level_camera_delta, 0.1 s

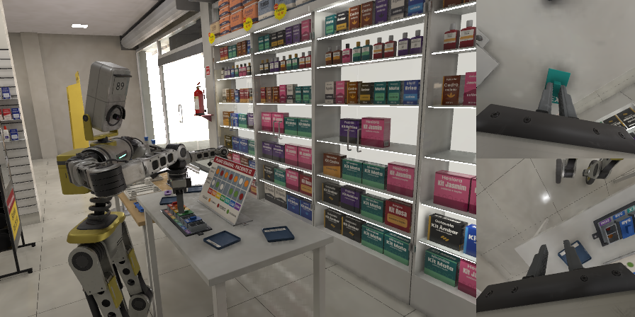R -231 409 1123, 0 100 0, -24 0 97, 32. L -107 549 1869, 0 100 0, 39 0 92, 13. Base. Camera 589, -1 20 98, 100 5 0

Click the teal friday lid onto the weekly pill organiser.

R500500500 L478456496500506500496 B500500500
